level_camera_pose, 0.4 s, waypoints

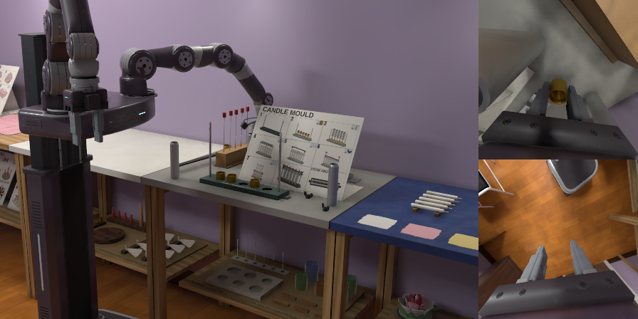R -371 334 1411, 0 100 0, 76 0 65, 47. L 128 602 2308, 13 99 0, 7 -1 100, 34. Base. Camera 649, 0 26 97, 100 -1 0
R407583603500600500576500565047 L532651827513599500507499600034 B500500500

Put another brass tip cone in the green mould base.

R407583603500600501576500565047 L521620826511599507505493600024
